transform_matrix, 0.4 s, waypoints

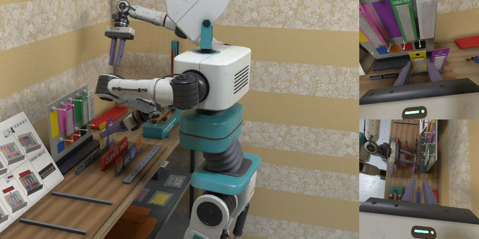R 598 -206 1166, -2 41 -91, 100 3 0, 26. L 534 -17 904, 86 12 -50, 14 -99 0, 47. Base. Camera -508 1488 1623, 39 -85 -34, -91 -42 1
right matrix: -0.029 0.999 -0.016 0.598 0.913 0.033 0.406 -0.206 0.407 -0.003 -0.914 1.166; gripper: 0.026
left matrix: 0.497 0.139 0.856 0.534 0.071 -0.990 0.119 -0.017 0.865 0.002 -0.502 0.904; gripper: 0.047
base: 0.000 0.000 0.000

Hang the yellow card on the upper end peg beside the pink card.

left matrix: 0.498 0.137 0.856 0.533 0.071 -0.991 0.118 -0.017 0.864 0.002 -0.503 0.904; gripper: 0.039
